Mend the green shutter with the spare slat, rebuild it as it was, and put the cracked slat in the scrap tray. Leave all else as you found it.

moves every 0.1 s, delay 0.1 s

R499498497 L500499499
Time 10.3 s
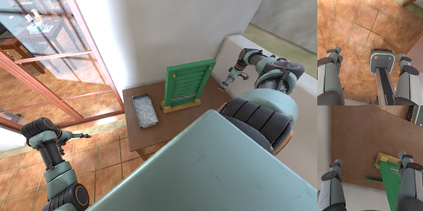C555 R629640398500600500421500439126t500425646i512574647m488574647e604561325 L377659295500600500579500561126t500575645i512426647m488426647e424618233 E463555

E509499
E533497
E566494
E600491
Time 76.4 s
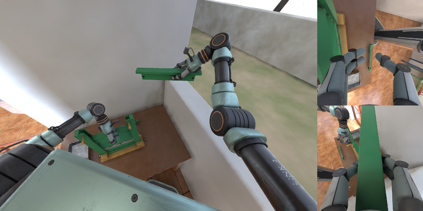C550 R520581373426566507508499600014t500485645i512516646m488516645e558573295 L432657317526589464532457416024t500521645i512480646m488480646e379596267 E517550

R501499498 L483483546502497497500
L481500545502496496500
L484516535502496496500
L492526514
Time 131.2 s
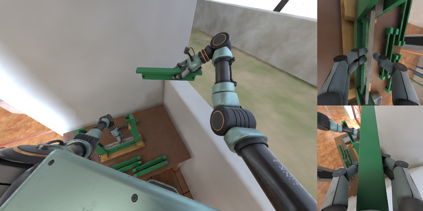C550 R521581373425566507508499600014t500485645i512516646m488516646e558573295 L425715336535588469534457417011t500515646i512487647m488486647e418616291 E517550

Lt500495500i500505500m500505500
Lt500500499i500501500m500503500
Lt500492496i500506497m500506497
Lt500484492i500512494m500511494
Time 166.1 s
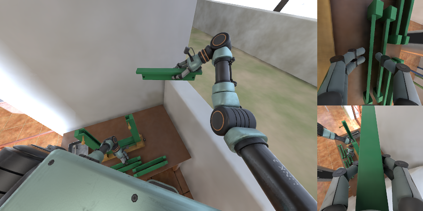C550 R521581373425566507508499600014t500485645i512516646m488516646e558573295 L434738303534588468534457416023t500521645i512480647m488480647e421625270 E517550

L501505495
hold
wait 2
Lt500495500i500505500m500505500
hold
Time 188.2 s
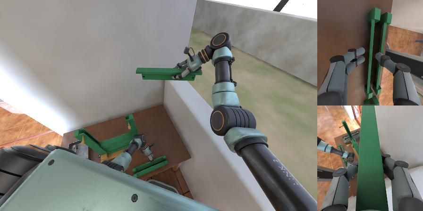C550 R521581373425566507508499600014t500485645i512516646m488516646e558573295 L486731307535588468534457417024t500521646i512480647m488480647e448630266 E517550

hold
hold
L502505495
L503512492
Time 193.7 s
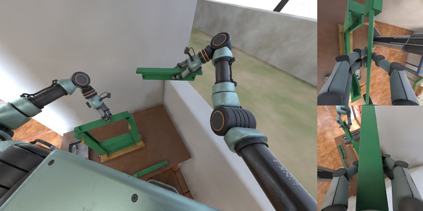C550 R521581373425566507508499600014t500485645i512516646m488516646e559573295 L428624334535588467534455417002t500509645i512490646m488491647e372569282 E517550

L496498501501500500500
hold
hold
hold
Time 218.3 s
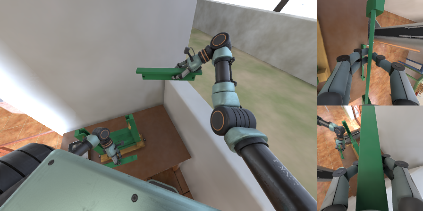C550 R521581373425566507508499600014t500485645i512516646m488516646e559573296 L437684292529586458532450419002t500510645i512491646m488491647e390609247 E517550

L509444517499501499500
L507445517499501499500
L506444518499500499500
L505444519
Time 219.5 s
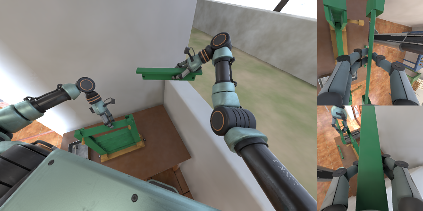C550 R521581373425566507508499600014t500485645i512516646m488516646e558573295 L433626326532587462532453418002t500510645i512491646m488491647e371570280 E517550

L477494524505498499500
L487496513503499500500
L495497503
hold
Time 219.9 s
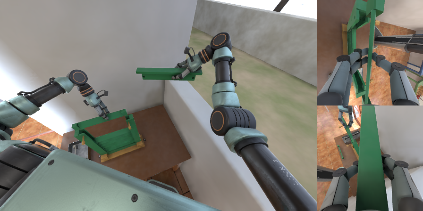C550 R521581373425566507508499600014t500485645i512516646m488516646e559573295 L425624336535588468534457417002t500510645i512491646m488491647e372568282 E517550

hold
L500499497
hold
hold
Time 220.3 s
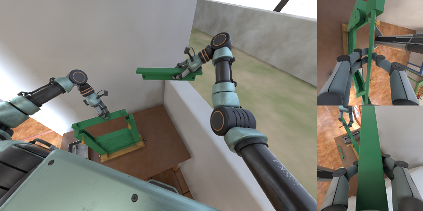C550 R521581373425566507508499600014t500485645i512516646m488516646e559573295 L425624336534588468534457416002t500510645i512491646m488491647e372569282 E517550

L500506497
L500514497501499501500
L501519496
L500518497500500502500
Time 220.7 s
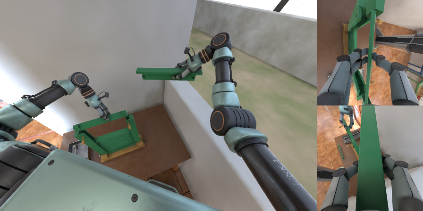C550 R521581373425566507508499600014t500485645i512516646m488516646e559573295 L425628336534589469535458416002t500510645i512491646m488491647e372572281 E517550

L500517497
L501514498
L500516497t500479489m500518491
L500520497501500500500
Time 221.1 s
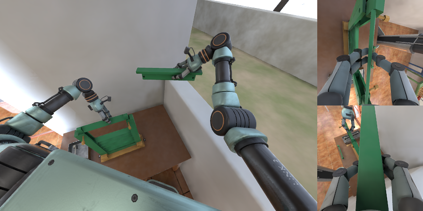C550 R521581373425566507508499600014t500485645i512516646m488516646e559573295 L425636336533589469535458417002t500510645i512491646m488491647e375581280 E517550

L500529497
L501537498
L500542498
L500542498
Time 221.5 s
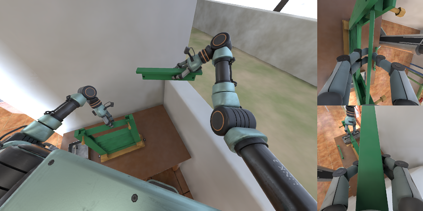C550 R521581373425566507508499600014t500485645i512516646m488516646e558573295 L425649336533589469535458416002t500510645i512491647m488491646e380591278 E517550

L500533498
L500523498
L500515498
L500510498
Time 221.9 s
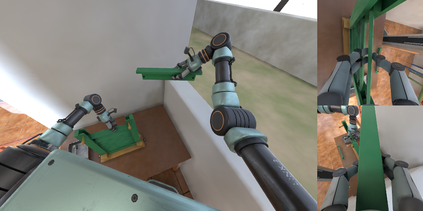C550 R521581373425566507508499600014t500485645i512516646m488516646e558573295 L425663336533589469535458416002t500510645i512491647m488492646e387602276 E517550

L500504499
L500501499
hold
hold
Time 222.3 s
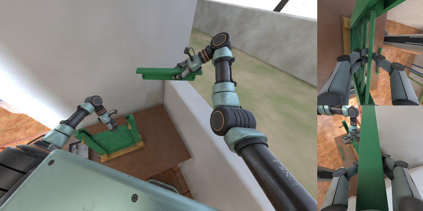C550 R521581373425566507508499600014t500485645i512516646m488516646e559573295 L425665336533589469535458416002t500510645i512491647m488491646e389604276 E517550

hold
hold
L501498498
L501497497
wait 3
L500500499t500489495i500509496m500509496
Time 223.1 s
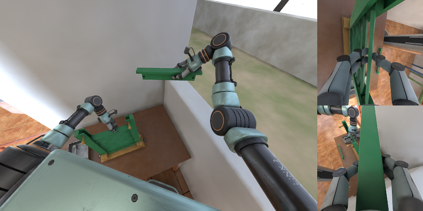C550 R521581373425566507508499600014t500485645i512516646m488516646e559573295 L425665336533589469535458416002t500510645i512491647m488491646e389603276 E517550

Lt500499500i500501500m500501500
Lt500501500i500499500m500499500
L501499498t500503500i500497500m500498500
L501499498t500503499i500496499m500497499
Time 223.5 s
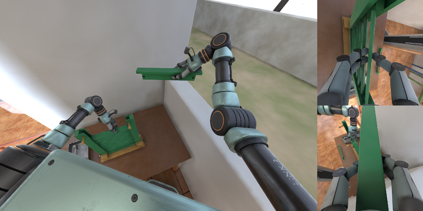C550 R521581373425566507508499600014t500485645i512516646m488516646e559573295 L425665336533589469535458416005t500512646i512490647m488490647e389604276 E517550

L501497499t500508500i500491500m500491500
L499490502t500508500m500491500
L498481505t500505500
L499472502500501501500t500502500i500497500
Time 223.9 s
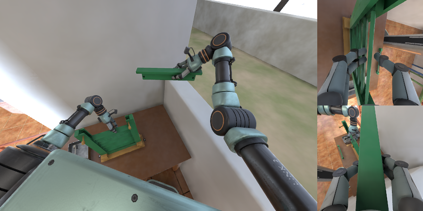C550 R521581373425566507508499600014t500485645i512516646m488516646e559573295 L425664337533589469535458416019t500519645i512483647m488483647e389603277 E517550

L503467493499502502500
L511473475498503503500
L518486458497503503500
L519504451497503502500
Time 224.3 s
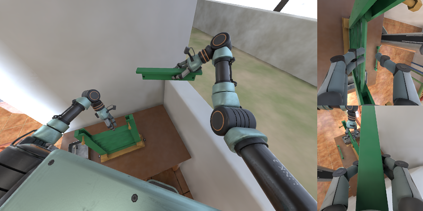C550 R521581373425566507508499600014t500485645i512516646m488516646e559573295 L426653334530590467534458416024t500521645i512480647m488480647e383597277 E517550

L517517451497503501500
L513529456498502501500
L509537460498501501500
L505541465
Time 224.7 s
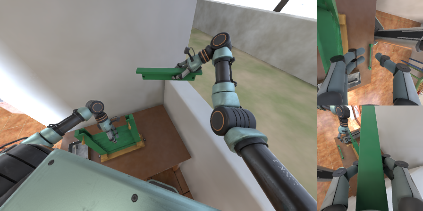C550 R521581373425566507508499600014t500485645i512516646m488516646e559573296 L433659315526589463532456416024t500521645i512480647m488480647e379595267 E517550

L503544467
L501546469
L499547471500500500500
L498547473
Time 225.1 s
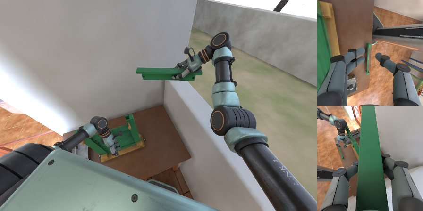C550 R521581373425566507508499600014t500485645i512516646m488516646e559573295 L434678301526589462532455417024t500521645i512480647m488480647e385605254 E517550

L496548473500500499500
L494547475
L491548474501499499500
L486546474
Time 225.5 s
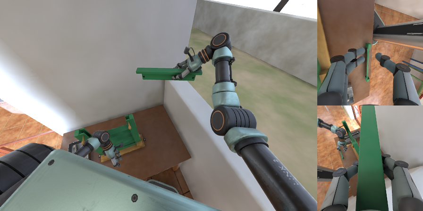C550 R521581373425566507508499600014t500485645i512516646m488516646e559573296 L432698291527588461531454417024t500521645i512480647m488480647e394612245 E517550

L481543473502499499500
L476539473502498498500
L472537471502497498500
L469533472503497498500
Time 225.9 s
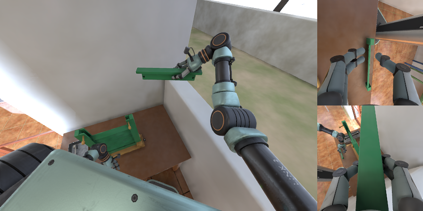C550 R521581374425566507508499600014t500485645i512516646m488516646e558573296 L425717280530588463532454417024t500521645i512480647m488480647e398615240 E517550

L469529473503497498500
L474521478503498499500
L483513485502499499500
L491506491
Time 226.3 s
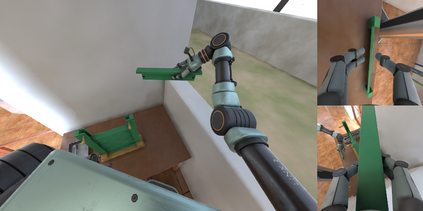C550 R521581374425566507508499600014t500485645i512516646m488516646e559573296 L413729270534588468534456417024t500521645i512480647m488480647e399615240 E517550

L498502497501500500500
hold
hold
hold
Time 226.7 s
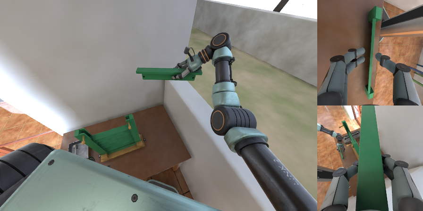C550 R521581374425566507508499600014t500485645i512516646m488516646e559573296 L410731268535588469534457416024t500521645i512480647m488480647e399615240 E517550

hold
L503504495
Ri500483493 L505510491
L506514489
L506514490
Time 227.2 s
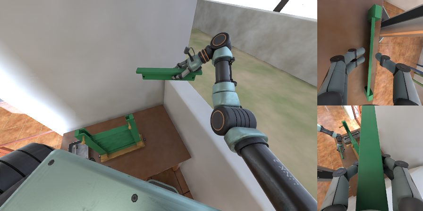C550 R521581374425566507508499600014t500485645i512516646m488516646e559573296 L411734266535588468534457416024t500521645i512480647m488480647e400616240 E517550

L504513491
L503510493
L502506496
L501501498
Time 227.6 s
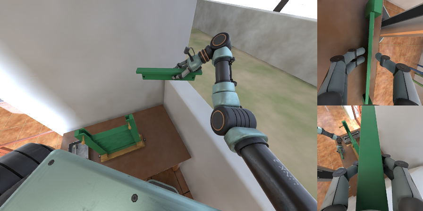C550 R521581374425566507508499600014t500485645i512516646m488516646e559573296 L413739263535588469534457416024t500521645i512480647m488480647e405619242 E517550

hold
hold
Lt500496500i500505500m500504500
Lt500495500m500505500
Lt500495500i500505500m500505500
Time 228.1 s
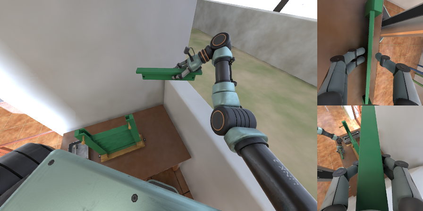C550 R521581374425566507508499600014t500485645i512516646m488516646e559573296 L413740263535588469534457416022t500520645i512481647m488480647e405620242 E517550

Lt500495500i500506500m500505500
Lt500495500i500505500m500505500
Lt500495500i500506500m500505500
Lt500495500i500506500m500505500
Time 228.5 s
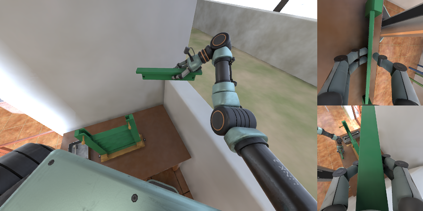C550 R521581374425566507508499600014t500485645i512516646m488516646e559573296 L413740263535588469534457416009t500514645i512487647m488487647e405620242 E517550

Lt500498500i500501500m500505500
Li500502499m500501499
Lt500491496i500508497m500506497
Lt500482491i500514493m500512494
